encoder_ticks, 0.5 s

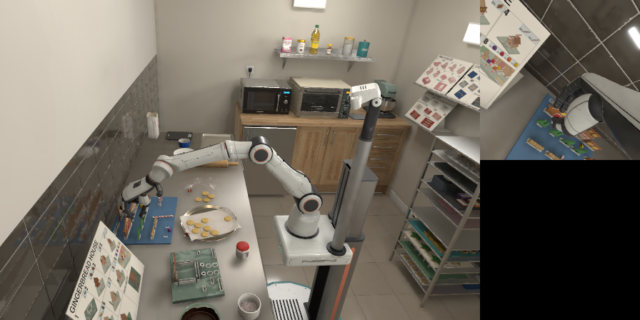R joints 1 39 68 -18 40 -11, 858 -12 174, 2 -13 -99, 100 4 2, 20, tips 21 46 176, 33 88 178, 9 87 178, -14 57 94, -30 55 84. Torso joints 581. Base. Camera 566 1207 1100, -12 -88 -46, -99 10 6
2054,2495,2823,1846,2502,1923,20,21,46,176,33,88,178,9,87,178,-14,57,94,-30,55,84,581,0,0,2048

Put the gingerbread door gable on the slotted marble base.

2099,2668,2566,1799,2585,1884,21,22,45,176,33,87,178,9,88,177,-14,57,94,-29,55,84,581,0,0,2048
